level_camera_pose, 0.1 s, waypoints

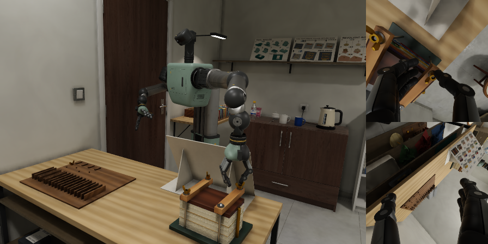R -274 391 1791, 14 56 -82, 62 -69 -37, 126, tips 0 -76 145, 23 74 147, 0 74 147, -23 74 147. L 213 410 913, 2 100 0, 100 -2 -1, 31, tips 0 24 144, 23 -25 146, 0 -25 147, -23 -26 147. Base. Camera 592, 1 21 98, 100 -4 0
R431598698514556418562431463126t500500500i500500500m500500500r500500500 L553603478502600500600498499031t500500500i500500500m500500500r500500500 B500500500

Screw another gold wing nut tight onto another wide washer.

R431598697514556418562431463126i500499500 L555603475502600501600498501034t500503501r500501500
